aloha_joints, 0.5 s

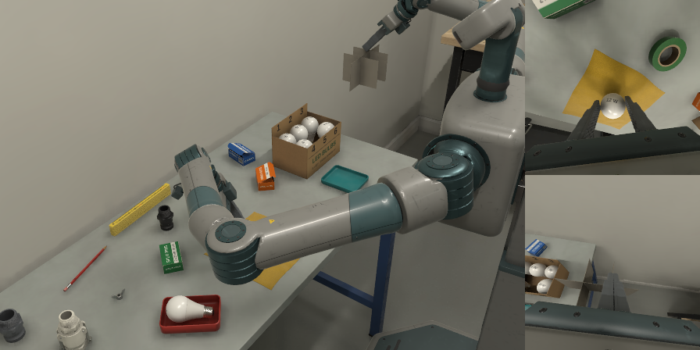R joints -11 89 38 127 78 -83 43, 523 -513 284, 63 -8 -77, -12 -99 0, 0. L joints 79 50 -83 96 -72 93 -100, 540 265 47, -35 -24 -91, 57 -82 0, 59. Torso joints 677. Base. Camera -82 1171 993, 43 -70 -57, -86 -50 -3
[1.383, 0.870, -1.447, 1.668, -1.261, 1.632, -1.738, 0.46, -0.198, 1.559, 0.668, 2.219, 1.367, -1.445, 0.751, 0.00, 0.677, 0.000, 0.000, 0.000]

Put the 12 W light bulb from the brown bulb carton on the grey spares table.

[1.399, 0.869, -1.480, 1.658, -1.258, 1.613, -1.753, 0.44, -0.196, 1.562, 0.670, 2.217, 1.371, -1.446, 0.751, 0.00, 0.675, 0.000, 0.000, 0.000]
